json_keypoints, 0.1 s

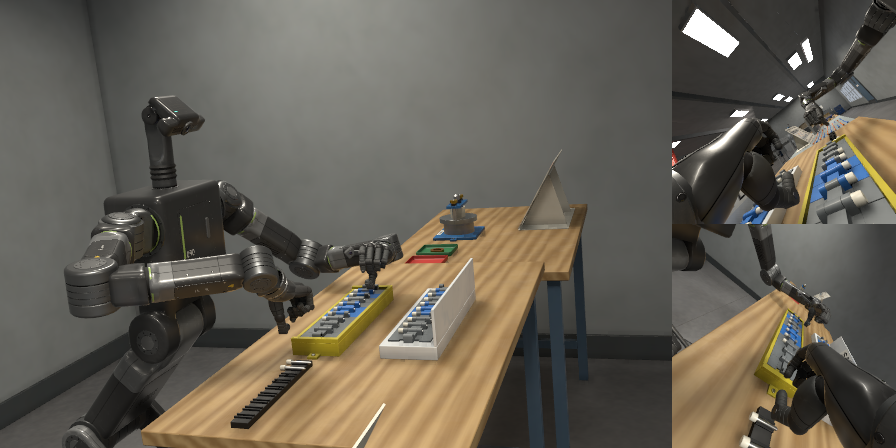R 413 -205 83, 0 22 -98, 0 98 22, 9, tips 17 30 107, 18 64 107, 7 44 74, -10 40 66, -22 39 59. L 477 99 103, 8 -82 -57, -6 57 -82, 22, tips 17 -22 107, 17 -73 108, 7 -44 74, -10 -40 66, -21 -39 59. Base. Camera 1111 -1604 580, -37 91 -18, 93 36 -11
{"right": {"points": [412.5, -231.8, 200.2, 413.1, -219.7, 79.9, 413.0, -191.2, 86.3], "thumb": [17.5, 29.7, 106.6], "index": [17.7, 64.2, 107.5], "middle": [6.7, 43.6, 73.7], "ring": [-10.1, 40.1, 65.8], "little": [-21.7, 39.1, 59.4]}, "left": {"points": [468.1, 197.3, 171.4, 476.3, 111.0, 85.7, 478.7, 87.3, 120.0], "thumb": [16.8, -21.5, 106.6], "index": [17.0, -72.6, 107.9], "middle": [6.5, -43.9, 73.9], "ring": [-9.7, -40.0, 66.0], "little": [-21.5, -39.2, 59.4]}, "base": [0.0, 0.0, 0.000]}

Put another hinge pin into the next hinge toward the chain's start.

{"right": {"points": [417.5, -283.9, 181.2, 417.3, -265.9, 61.7, 417.2, -238.0, 69.4], "thumb": [17.4, 29.5, 106.6], "index": [17.6, 64.2, 107.4], "middle": [6.7, 43.7, 73.2], "ring": [-10.2, 40.8, 65.1], "little": [-21.3, 39.3, 58.9]}, "left": {"points": [467.8, 197.0, 171.5, 475.9, 110.8, 85.8, 478.3, 87.2, 120.0], "thumb": [16.7, -21.6, 106.7], "index": [17.0, -72.7, 108.0], "middle": [6.5, -43.2, 73.3], "ring": [-9.8, -40.1, 65.5], "little": [-20.9, -39.5, 58.6]}, "base": [-0.1, 0.2, 0.000]}
